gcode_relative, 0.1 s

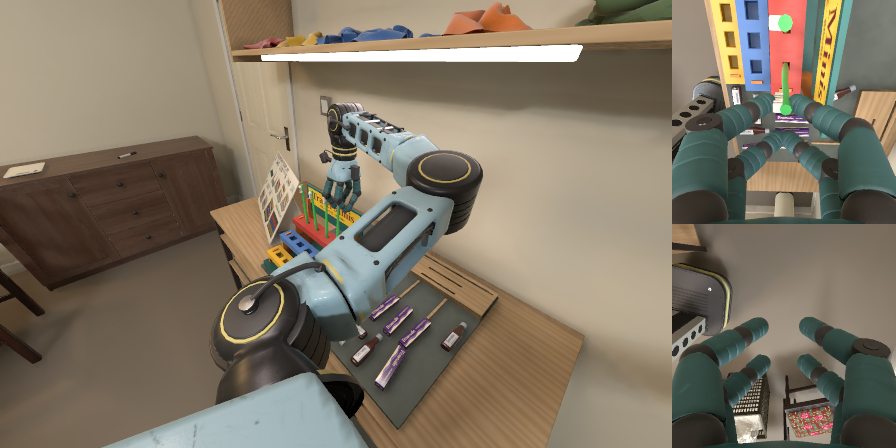R 365 -527 316, 1 -2 -100, 28 -96 2, 24, tips 19 -20 131, 19 20 131, -19 20 131, -19 -20 131. L 296 622 316, -2 0 -100, 94 35 -2, 8, tips 18 10 130, 19 -14 130, -19 -6 131, -19 4 131. Base. Head 70 34. Camera 83 83 646, 28 78 -56, 94 -34 0

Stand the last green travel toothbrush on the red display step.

T1 G91 G1 X0.0 Y0.0 Z0.0 A0.0 B0.0 C0.0 S24.1
T2 G91 G1 X0.0 Y0.0 Z0.0 A0.0 B0.0 C0.0 S0.0
